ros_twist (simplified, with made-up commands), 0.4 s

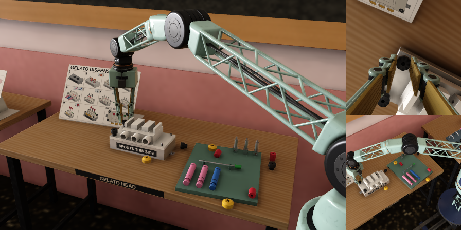R 935 -580 110, 0 0 -100, -95 -32 0, 28. Base. Camera 206 712 765, 32 -86 -40, -93 -36 2

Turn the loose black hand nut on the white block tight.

twist: {linear: {x: 0.000, y: -0.001, z: -0.001}, angular: {x: -0.01, y: -0.01, z: 0.62}}
gripper: {position: 0.043}
cmd_vel: {linear: {x: 0.000, y: 0.000}, angular: {z: 0.000}}
